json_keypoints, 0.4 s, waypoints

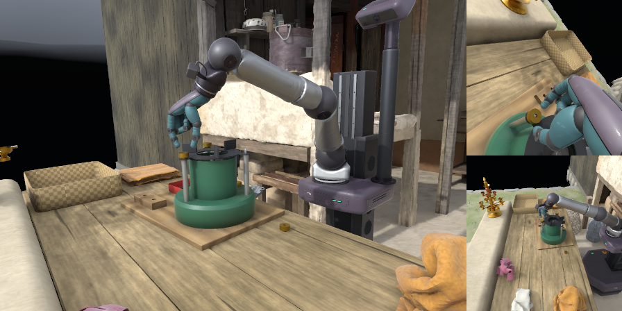R 701 -14 230, 1 0 -100, 41 -91 1, 18, tips 12 24 124, 16 70 125, 7 45 64, -10 42 57, -22 41 52. Base. Camera 1136 675 347, -64 -74 -19, -75 66 -4
{"arm": {"points": [700.2, -13.3, 350.0, 693.1, 3.9, 229.9, 708.7, -31.1, 230.1], "thumb": [12.1, 23.9, 123.8], "index": [16.0, 69.9, 125.0], "middle": [6.6, 44.8, 64.4], "ring": [-10.0, 42.2, 57.3], "little": [-22.0, 41.1, 52.2]}, "base": [0.0, 0.0, 0.000]}

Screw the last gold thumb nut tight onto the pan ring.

{"arm": {"points": [657.4, 36.6, 376.4, 645.2, 51.6, 256.2, 671.3, 21.1, 256.5], "thumb": [14.4, 22.1, 123.8], "index": [15.2, 70.9, 125.0], "middle": [6.6, 44.4, 73.0], "ring": [-10.0, 41.1, 64.0], "little": [-22.0, 40.2, 56.8]}, "base": [-0.1, -0.1, 0.000]}
